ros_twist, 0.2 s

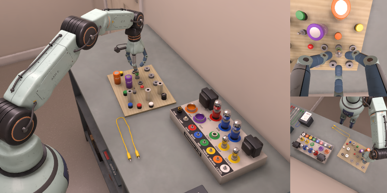R 577 353 90, 0 1 -100, 58 81 1, 34, tips 0 -25 147, 22 13 146, -21 12 147. Base. Camera 84 -777 951, 32 68 -66, 89 -46 -4

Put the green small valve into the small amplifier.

twist: {linear: {x: -0.001, y: 0.002, z: -0.111}, angular: {x: 0.00, y: 0.00, z: 0.00}}
gripper: {position: 0.034}
thumb: {thumb_x: 0.000, thumb_y: 0.000, thumb_z: 0.000}
index: {index_x: 0.000, index_y: 0.000, index_z: 0.000}
middle: {middle_x: 0.000, middle_y: 0.000, middle_z: 0.000}
cmd_vel: {linear: {x: 0.000, y: 0.000}, angular: {z: 0.00}}
